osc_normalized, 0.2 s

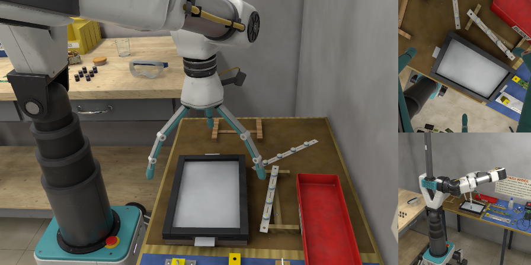R 412 -168 786, 0 1 -100, 0 -100 -1, 175, tips 0 -125 183, 108 62 182, -107 62 182. Camera 483 -774 1234, -12 84 -52, 99 9 -7

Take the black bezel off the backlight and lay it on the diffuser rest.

[0.001, 0.003, -0.048, 0.000, 0.000, 0.000, -1.00, 0.000, 0.057, 0.028, -0.045, -0.027, 0.030, 0.045, -0.031, 0.032]
